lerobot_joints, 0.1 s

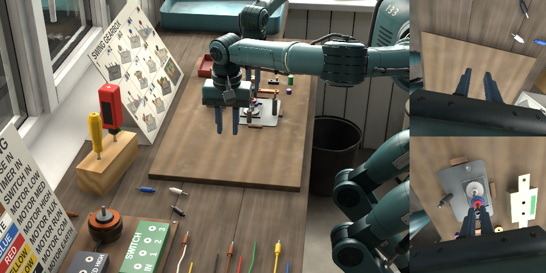R joints 91 15 -94 86 91 -86 -18, 468 -11 91, 0 0 -100, 100 -1 0, 11. L joints 118 50 -124 92 -72 79 124, 493 304 142, -1 0 -100, 100 -1 -1, 27. Torso joints 291. Base. Camera 288 1635 973, 16 -83 -54, -98 -18 -2
{"right_j1.pos": 90.8, "right_j2.pos": 14.8, "right_j3.pos": -94.1, "right_j4.pos": 86.4, "right_j5.pos": 91.2, "right_j6.pos": -86.0, "right_j7.pos": -18.0, "right_grip.pos": 10, "left_j1.pos": 117.9, "left_j2.pos": 50.2, "left_j3.pos": -123.8, "left_j4.pos": 92.0, "left_j5.pos": -72.5, "left_j6.pos": 78.7, "left_j7.pos": 124.2, "left_grip.pos": 24, "t1.pos": 291.3, "forward.pos": 0.0, "left.pos": 0.0, "turn_left.pos": 0.0}

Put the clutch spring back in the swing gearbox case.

{"right_j1.pos": 89.2, "right_j2.pos": 14.7, "right_j3.pos": -94.9, "right_j4.pos": 86.2, "right_j5.pos": 89.7, "right_j6.pos": -84.7, "right_j7.pos": -18.1, "right_grip.pos": 0, "left_j1.pos": 117.9, "left_j2.pos": 50.2, "left_j3.pos": -123.8, "left_j4.pos": 92.0, "left_j5.pos": -72.4, "left_j6.pos": 78.7, "left_j7.pos": 124.2, "left_grip.pos": 24, "t1.pos": 291.2, "forward.pos": -0.1, "left.pos": 0.0, "turn_left.pos": 0.0}
